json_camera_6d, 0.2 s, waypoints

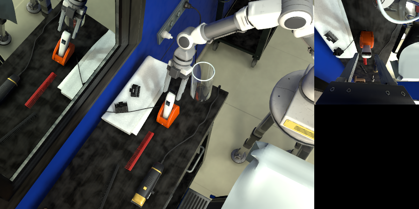R 57 -44 1332, -19 72 67, 79 52 -33, 50. Camera 1321, -5 -47 -88
{"arm": {"position": [0.057, -0.044, 1.332], "rotation": [0.587, -0.460, 0.666, 0.785, 0.522, -0.332], "gripper": 0.050}}

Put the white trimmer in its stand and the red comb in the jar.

{"arm": {"position": [0.055, -0.063, 1.296], "rotation": [0.793, -0.291, 0.536, 0.580, 0.630, -0.516], "gripper": 0.050}}
